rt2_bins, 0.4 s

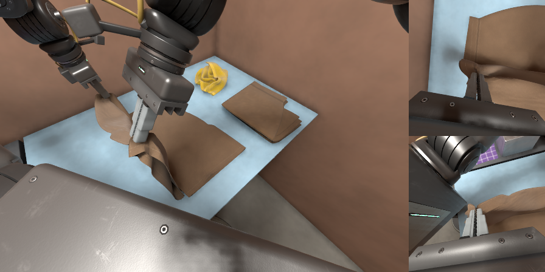R 234 176 1143, -49 32 -81, 54 84 0, 3. L 403 456 1035, 15 -1 -99, -54 -84 -7, 4. Base. Head 17 54. Camera 120 22 1349, 56 17 -81, 30 -96 0

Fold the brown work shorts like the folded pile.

0 122 128 128 128 128 128 252 122 128 128 128 128 128 250 136 128 128 128 128
